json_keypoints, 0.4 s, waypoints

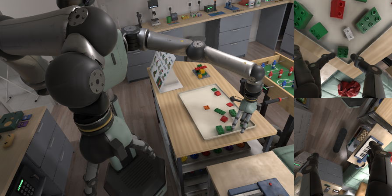R 633 -264 1284, 0 0 -100, 0 100 0, 126, tips 0 -75 145, 23 74 147, 0 74 147, -23 74 147. L 640 464 849, -2 -2 -100, -3 100 -2, 38, tips 0 29 144, 23 -103 129, 0 -27 146, -23 -96 135. Base. Camera 870 -324 1631, -65 47 -60, 68 71 -17
{"right": {"points": [632.8, -263.9, 1403.5, 632.9, -337.0, 1283.5, 632.9, -190.9, 1283.5], "thumb": [0.0, -75.3, 145.1], "index": [23.0, 73.6, 146.7], "middle": [0.0, 73.6, 146.7], "ring": [-23.0, 73.6, 146.7]}, "left": {"points": [642.1, 466.2, 969.1, 639.5, 493.3, 848.7, 641.0, 435.0, 849.7], "thumb": [0.0, 28.9, 144.4], "index": [23.0, -103.1, 128.6], "middle": [0.0, -27.0, 146.1], "ring": [-23.0, -96.2, 134.7]}, "base": [0.0, 0.0, 0.000]}

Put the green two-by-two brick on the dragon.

{"right": {"points": [631.3, -262.8, 1404.7, 631.6, -335.8, 1284.7, 631.6, -189.7, 1284.7]}, "left": {"points": [647.4, 465.1, 968.2, 646.6, 492.7, 847.8, 646.9, 434.1, 848.6], "thumb": [0.0, 28.4, 144.2], "index": [23.0, -102.2, 128.6], "middle": [0.0, -26.7, 146.1], "ring": [-23.0, -100.3, 130.9]}}
